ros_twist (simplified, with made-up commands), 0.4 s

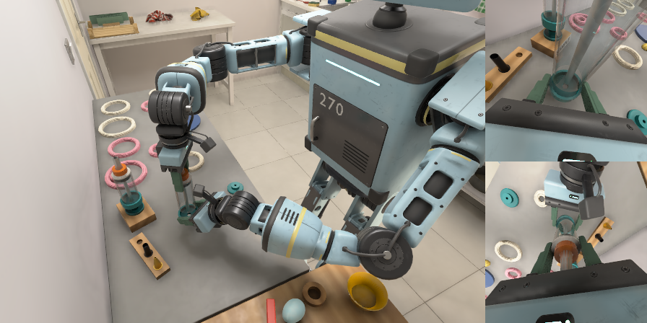R 543 -88 193, 2 0 -100, 59 81 1, 48. L 540 -85 63, 40 -73 -56, -88 -48 -1, 59. Base. Camera 667 440 699, -38 -66 -65, -86 50 0

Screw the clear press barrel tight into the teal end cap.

right_twist: {linear: {x: -0.001, y: 0.000, z: -0.044}, angular: {x: 0.01, y: -0.01, z: 0.01}}
right_gripper: {position: 0.042}
left_twist: {linear: {x: 0.000, y: 0.000, z: 0.000}, angular: {x: 0.00, y: 0.00, z: 0.00}}
left_gripper: {position: 0.053}
cmd_vel: {linear: {x: 0.000, y: 0.000}, angular: {z: 0.000}}
